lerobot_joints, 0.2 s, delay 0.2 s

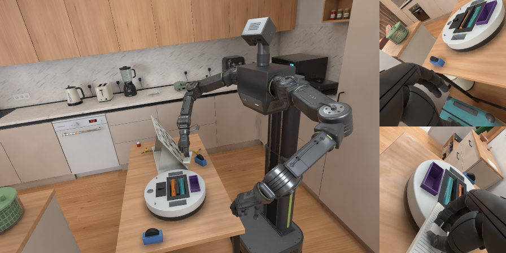R joints 69 45 -99 99 74 -32 -6, 493 -100 984, 1 -1 -100, 47 88 0, 10, tips 12 29 104, 20 51 105, 5 51 105, -9 36 47, -18 35 43. L joints 73 79 -93 72 130 -52 -70, 487 495 1066, 0 0 -100, -71 70 0, 45, tips 12 -10 105, 20 -68 106, 5 -68 105, -9 -34 55, -18 -33 50. Torso joints 903. Base. Camera 803 968 1661, -28 -87 -41, -93 35 -11
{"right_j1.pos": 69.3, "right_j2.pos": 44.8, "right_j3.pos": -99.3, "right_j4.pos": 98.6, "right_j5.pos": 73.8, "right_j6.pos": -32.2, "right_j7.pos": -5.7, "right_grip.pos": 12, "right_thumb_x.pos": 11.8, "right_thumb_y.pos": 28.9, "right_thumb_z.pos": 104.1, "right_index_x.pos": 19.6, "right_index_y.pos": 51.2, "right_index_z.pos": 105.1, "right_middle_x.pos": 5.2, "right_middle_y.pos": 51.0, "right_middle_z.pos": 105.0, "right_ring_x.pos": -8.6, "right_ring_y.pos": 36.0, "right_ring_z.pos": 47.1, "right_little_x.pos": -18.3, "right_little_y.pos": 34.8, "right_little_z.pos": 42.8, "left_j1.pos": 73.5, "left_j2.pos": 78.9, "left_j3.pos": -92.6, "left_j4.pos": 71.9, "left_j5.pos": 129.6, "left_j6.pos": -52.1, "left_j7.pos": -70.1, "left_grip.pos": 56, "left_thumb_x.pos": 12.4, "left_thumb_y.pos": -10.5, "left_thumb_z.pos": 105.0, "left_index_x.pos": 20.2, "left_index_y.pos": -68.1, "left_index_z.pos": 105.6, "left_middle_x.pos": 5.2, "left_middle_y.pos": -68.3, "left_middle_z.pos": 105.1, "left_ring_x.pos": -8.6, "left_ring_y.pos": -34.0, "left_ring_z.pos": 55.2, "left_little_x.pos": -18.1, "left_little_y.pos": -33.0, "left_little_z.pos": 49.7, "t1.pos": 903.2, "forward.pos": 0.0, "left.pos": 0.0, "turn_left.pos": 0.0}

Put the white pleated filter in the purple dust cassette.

{"right_j1.pos": 70.6, "right_j2.pos": 22.5, "right_j3.pos": -97.3, "right_j4.pos": 78.4, "right_j5.pos": 89.4, "right_j6.pos": -36.9, "right_j7.pos": -23.9, "right_grip.pos": 0, "right_thumb_x.pos": 12.9, "right_thumb_y.pos": 40.8, "right_thumb_z.pos": 100.2, "right_index_x.pos": 19.1, "right_index_y.pos": 46.4, "right_index_z.pos": 104.0, "right_middle_x.pos": 4.8, "right_middle_y.pos": 44.3, "right_middle_z.pos": 102.2, "right_ring_x.pos": -8.9, "right_ring_y.pos": 35.4, "right_ring_z.pos": 46.8, "right_little_x.pos": -17.9, "right_little_y.pos": 34.8, "right_little_z.pos": 42.7, "left_j1.pos": 73.5, "left_j2.pos": 79.0, "left_j3.pos": -92.6, "left_j4.pos": 72.0, "left_j5.pos": 129.6, "left_j6.pos": -52.1, "left_j7.pos": -70.1, "left_grip.pos": 56, "left_thumb_x.pos": 12.4, "left_thumb_y.pos": -10.4, "left_thumb_z.pos": 105.0, "left_index_x.pos": 20.2, "left_index_y.pos": -68.5, "left_index_z.pos": 105.6, "left_middle_x.pos": 5.2, "left_middle_y.pos": -68.2, "left_middle_z.pos": 105.1, "left_ring_x.pos": -8.7, "left_ring_y.pos": -34.0, "left_ring_z.pos": 54.6, "left_little_x.pos": -17.9, "left_little_y.pos": -33.1, "left_little_z.pos": 49.7, "t1.pos": 903.4, "forward.pos": 0.1, "left.pos": 0.1, "turn_left.pos": 0.0}
